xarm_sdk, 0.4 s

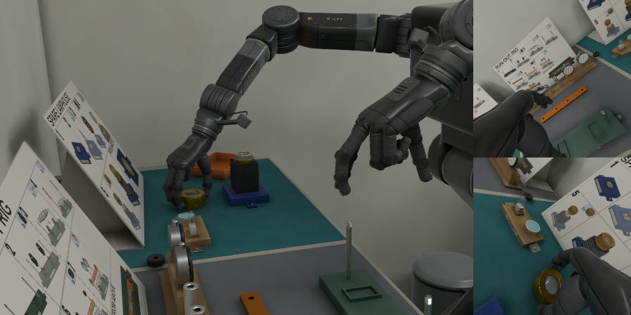R 607 -98 22, 0 1 -100, 87 50 0, 62, tips 15 8 124, 24 86 126, 6 85 125, -10 40 64, -21 39 58. L 411 430 215, 0 0 -100, -100 0 0, 96, tips 15 12 123, 23 -106 124, 6 -106 125, -10 -40 66, -21 -39 60. Base. Camera 746 1104 471, -19 -94 -29, -98 21 -4
right.set_servo_cartesian([607.3, -98.2, 21.7, 179.9, -0.3, 120.0])
right.set_gripper_position(553)
right.move_thumb(15.0, 7.8, 124.4)
right.move_index(24.0, 85.5, 125.6)
right.move_middle(6.1, 84.9, 125.4)
right.move_ring(-9.6, 40.4, 64.1)
right.move_little(-21.3, 39.3, 57.9)
left.set_servo_cartesian([410.6, 430.5, 215.3, 179.9, -0.1, -90.0])
left.set_gripper_position(850)
left.move_thumb(15.1, 12.3, 123.0)
left.move_index(23.2, -105.5, 124.3)
left.move_middle(6.0, -106.2, 125.3)
left.move_ring(-9.8, -40.2, 66.3)
left.move_little(-20.9, -38.9, 59.6)
base.move(0.0, 0.0, 0.0)

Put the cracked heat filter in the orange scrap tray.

right.set_servo_cartesian([607.1, -98.2, 32.6, 179.9, -0.3, 120.0])
right.set_gripper_position(554)
right.move_thumb(15.2, 7.9, 124.4)
right.move_index(24.0, 85.8, 125.6)
right.move_middle(6.1, 85.1, 125.4)
right.move_ring(-9.7, 40.1, 65.6)
right.move_little(-21.3, 39.3, 59.5)
left.set_servo_cartesian([410.5, 430.4, 215.5, 179.9, -0.1, -90.0])
left.move_thumb(15.0, 12.0, 123.1)
left.move_index(23.1, -105.6, 124.2)
left.move_ring(-10.3, -40.9, 67.0)
left.move_little(-20.7, -38.9, 59.4)
base.move(0.0, -0.1, 0.0)
